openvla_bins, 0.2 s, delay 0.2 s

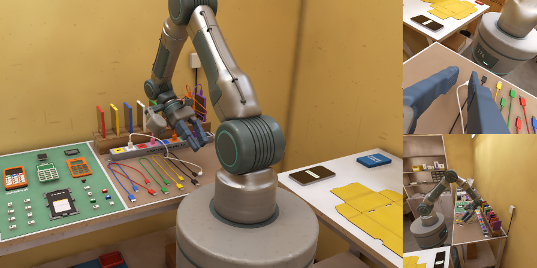R -14 41 1265, 54 81 -24, -71 28 -65, 24. Base. Camera 622, 3 -92 -39

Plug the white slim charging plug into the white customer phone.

132 137 130 109 130 119 68 128 128 128
